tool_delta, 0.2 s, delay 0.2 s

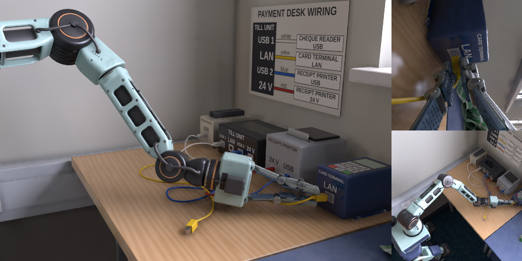R 224 330 786, 97 16 -17, 17 -98 5, 12. Camera 372, 0 24 97, 100 0 0

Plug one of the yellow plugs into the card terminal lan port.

R502502508500500500488
